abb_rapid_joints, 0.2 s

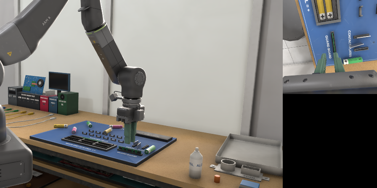R joints -5 52 93 0 35 -104, 537 -23 68, -1 -1 -100, 94 34 -1, 19. Torso joints 529. Base. Camera -28 -804 368, 61 78 -14, 79 -61 5
MoveAbsJ [-5.2,51.6,93.3,-0.5,35.4,-104.4], vmax, fine, tool0;
g_MoveTo 18.6;
Set_torso [528.9];
Set_base [0.0,0.0,0.0];

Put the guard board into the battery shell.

MoveAbsJ [-6.3,54.2,91.3,0.3,34.2,-107.4], vmax, fine, tool0;
